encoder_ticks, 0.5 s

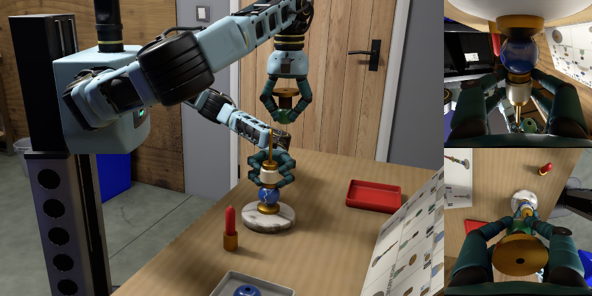R joints 116 45 -91 94 110 -106 -117, 465 -199 272, 0 1 -100, -98 20 0, 16, tips 19 -15 129, 19 17 130, -19 18 130, -19 -18 130. L joints 56 15 -77 74 -26 45 -8, 438 -175 115, -21 -98 0, 98 -21 0, 30, tips 19 25 130, 19 -21 130, -19 -26 130, -19 27 131. Torso joints 580. Base. Camera 339 -1013 495, -1 94 -35, 100 1 -1
3369,2561,1013,3120,3302,847,718,16,19,-15,129,19,17,130,-19,18,130,-19,-18,130,2689,2220,1170,2894,1752,2564,1952,30,19,25,130,19,-21,130,-19,-26,130,-19,27,131,580,0,0,2048

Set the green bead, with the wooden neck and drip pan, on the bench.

3275,2562,953,2999,3203,938,567,1,18,-5,125,19,-3,121,-19,-3,120,-19,4,120,2752,2251,1156,2964,1774,2525,2008,15,19,16,128,19,-6,125,-19,-4,122,-19,4,123,580,0,0,2048
